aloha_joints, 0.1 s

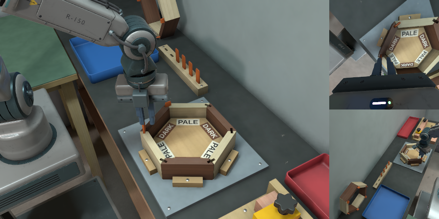R joints -69 -21 -96 128 -27 53 114, 338 -214 102, 0 0 -100, 83 -56 0, 14. Torso joints 398. Camera 117 -742 654, 34 65 -68, 86 -51 -7
[-1.211, -0.370, -1.675, 2.232, -0.463, 0.921, 1.985, 0.13, 0.398]

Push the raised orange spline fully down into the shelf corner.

[-1.276, -0.387, -1.747, 2.258, -0.500, 0.872, 2.015, 0.13, 0.398]
